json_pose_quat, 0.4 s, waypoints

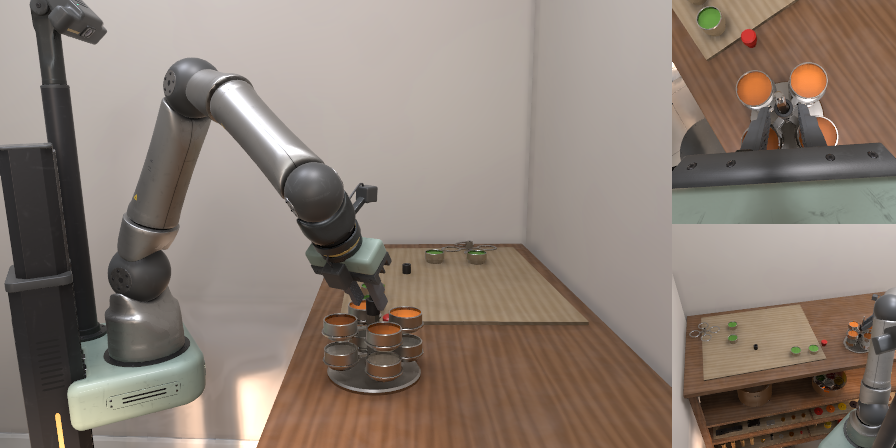R 328 -395 128, 51 27 -82, 47 -88 0, 33. Base. Camera -73 -1094 406, 44 88 -19, 89 -45 -3
{"arm": {"position": [0.328, -0.395, 0.128], "rotation": [0.073, -0.926, -0.229, -0.292], "gripper": 0.033}, "base": [0.000, 0.000, 0.000]}

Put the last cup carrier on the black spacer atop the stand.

{"arm": {"position": [0.273, -0.390, 0.150], "rotation": [0.074, -0.925, -0.220, -0.301], "gripper": 0.066}}
